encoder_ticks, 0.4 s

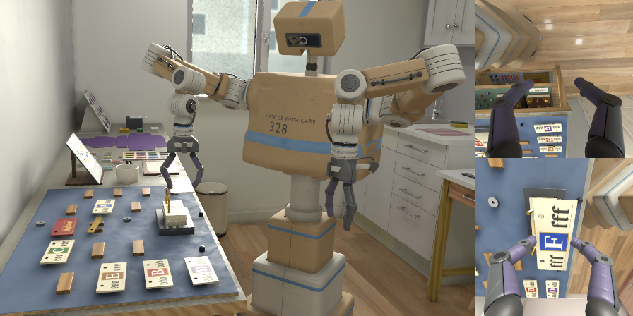R joints 118 33 -114 115 -73 17 35, 360 -243 137, 0 0 -100, -71 71 0, 53, tips 0 -36 146, 0 34 146. L joints 121 31 -117 107 -72 20 29, 388 247 150, 0 0 -100, 71 71 0, 68, tips 0 43 146, 0 -42 147. Torso joints 490. Base. Camera 1376 566 518, -83 -51 -22, -53 85 3
3396,2423,749,3360,1222,2237,2447,53,0,-36,146,0,34,146,3422,2398,716,3269,1229,2280,2377,68,0,43,146,0,-42,147,490,0,0,2048

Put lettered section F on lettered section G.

3398,2425,732,3344,1231,2237,2426,39,0,-29,145,0,24,144,3422,2397,716,3269,1229,2280,2377,68,0,43,146,0,-43,147,490,0,0,2048
